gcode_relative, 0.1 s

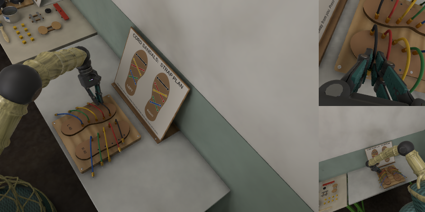R 723 63 77, 3 -51 -86, -100 -5 0, 10. Base. Camera 456 -715 1206, 37 43 -82, 83 -55 8

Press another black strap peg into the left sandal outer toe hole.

G91 G1 X4.5 Y-6.9 Z3.0 A-5.3 B-0.4 C0.1 S0.0
